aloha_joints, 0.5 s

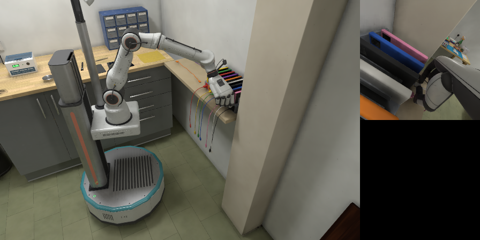R joints 8 18 94 -53 58 69, 698 -177 928, 12 7 -99, 34 -94 -2, 1, tips 24 50 155, 26 81 157, 9 64 89, -15 61 80, -31 59 72. Torso joints 392. Base. Camera 241 -1273 1728, 13 78 -61, 98 -18 -1
[0.142, 0.323, 1.633, -0.922, 1.008, 1.212, 0.01, 0.024, 0.050, 0.155, 0.026, 0.081, 0.157, 0.009, 0.064, 0.089, -0.015, 0.061, 0.080, -0.031, 0.059, 0.072, 0.392, 0.000, 0.000, 0.000]

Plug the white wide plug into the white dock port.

[0.165, 0.291, 1.686, -0.884, 0.878, 1.132, 0.00, 0.025, 0.058, 0.151, 0.027, 0.073, 0.153, 0.009, 0.064, 0.089, -0.015, 0.061, 0.079, -0.031, 0.059, 0.072, 0.392, 0.000, 0.000, 0.000]
